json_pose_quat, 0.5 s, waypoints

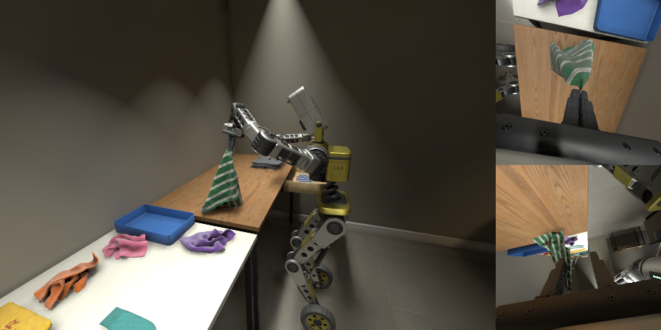R 341 -203 1037, 2 87 -50, -100 2 0, 39. L 486 214 1195, 26 -1 -97, 96 -11 26, 3. Base. Camera 42 1211 1430, 32 -90 -29, -95 -32 -3
{"right": {"position": [0.341, -0.203, 1.037], "rotation": [0.357, -0.607, 0.618, 0.350], "gripper": 0.039}, "left": {"position": [0.486, 0.214, 1.195], "rotation": [0.090, 0.740, 0.660, 0.096], "gripper": 0.003}, "base": [0.000, 0.000, 0.000]}

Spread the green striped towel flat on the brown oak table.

{"right": {"position": [0.341, -0.203, 1.036]}, "left": {"position": [0.482, 0.205, 1.297], "rotation": [0.143, 0.748, 0.635, 0.132], "gripper": 0.000}}
